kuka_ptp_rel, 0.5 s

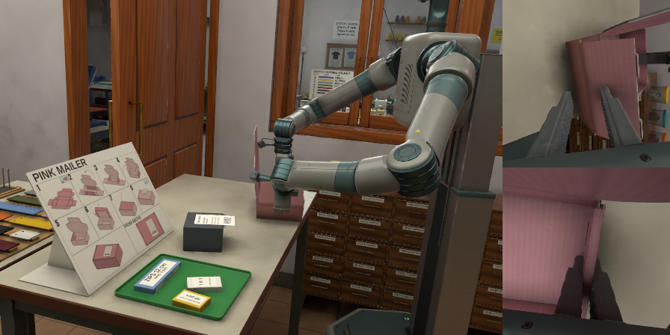R joints 52 33 -81 105 56 -86 70, 514 -142 25, 1 0 -100, 0 -100 0, 9. L joints 34 52 -58 98 109 -52 16, 516 165 87, 0 -81 -59, 0 -59 81, 37. Torso joints 814. Base. Camera 566 1508 535, 4 -97 -24, -100 -5 6

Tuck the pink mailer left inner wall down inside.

R: GRIP(0.4)
L: PTP_REL {A1 1.03, A2 -4.67, A3 -2.53, A4 0.39, A5 -2.77, A6 3.45, A7 3.43}
L: GRIP(55.4)
